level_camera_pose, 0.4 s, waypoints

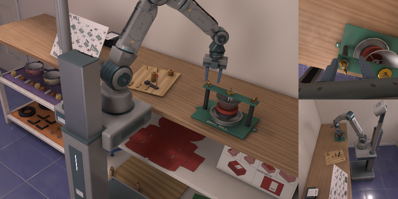R 337 752 1393, 0 100 -1, 96 0 -28, 48. Base. Camera 929, 2 53 85, 100 -4 0
R584688598500600499596500472048 B500500500

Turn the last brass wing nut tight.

R580689596500600499596500472048
